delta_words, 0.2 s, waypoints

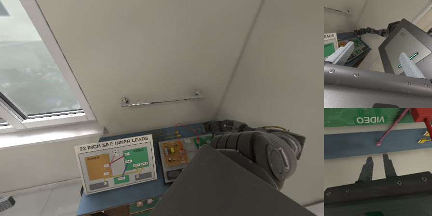R 325 700 616, -27 76 60, -91 0 -41, 25. L -275 251 3, 86 7 51, 49 -38 -78, 110. Base. Head -46 38. Camera 785, 0 61 79, 100 0 0

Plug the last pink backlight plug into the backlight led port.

R left 3 down 3 away 5 tipnear 1 close 4 L right 0 B500500500
